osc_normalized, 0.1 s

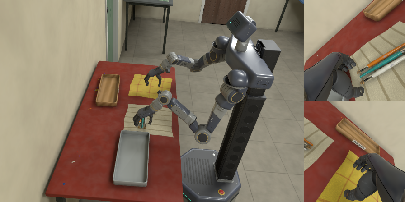R 487 -212 95, -1 0 -100, 100 -1 -1, 65, tips 15 5 124, 21 86 125, 4 84 125, -12 85 122, -27 88 109. L 530 144 49, -2 0 -100, -100 -1 2, 61, tips 15 -10 124, 21 -86 125, 4 -84 125, -13 -85 122, -28 -88 109. Base. Camera 520 1377 1135, -2 -80 -60, -100 -4 8

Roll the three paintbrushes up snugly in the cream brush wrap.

[0.092, 0.091, -0.032, 0.000, 0.000, 0.000, -0.22, -0.006, 0.040, -0.002, 0.000, -0.020, 0.001, 0.000, -0.015, 0.000, 0.000, 0.000, 0.000, 0.000, 0.000, 0.000, -0.004, 0.048, -0.030, 0.000, 0.000, 0.000, -0.14, 0.000, -0.030, 0.001, 0.000, 0.016, 0.000, 0.000, 0.009, 0.000, 0.000, 0.000, 0.000, 0.000, 0.000, 0.000, 0.000, 0.000, 0.000]
